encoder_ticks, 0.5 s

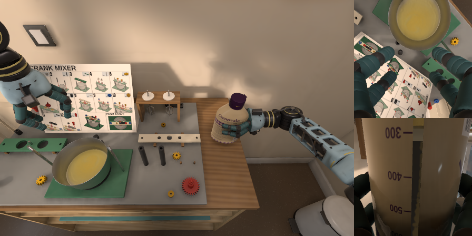R joints 40 45 -51 61 -36 73 -15, 531 -181 1004, 10 98 -19, -100 10 -2, 61, tips 19 -37 130, 19 40 131, -19 37 131, -19 -36 131. L joints 106 75 -92 112 99 -101 -12, 419 332 1162, 0 0 -100, -65 76 0, 45, tips 18 31 131, 19 -30 131, -19 -30 131, -19 30 131. Torso joints 804. Base. Head 0 50. Camera 131 0 1500, 64 0 -77, 0 -100 0
2504,2562,1463,2746,1644,2883,1876,61,19,-37,130,19,40,131,-19,37,131,-19,-36,131,3258,2900,1006,3325,3178,894,1916,45,18,31,131,19,-30,131,-19,-30,131,-19,30,131,804,0,0,2048,2050,2617

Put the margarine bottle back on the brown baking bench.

2503,2495,1453,2627,1630,2915,1808,46,19,-13,125,18,4,122,-20,1,121,-20,-1,121,3258,2902,1006,3326,3178,894,1916,45,18,31,131,19,-31,131,-19,-30,131,-19,31,131,804,0,0,2048,2050,2617
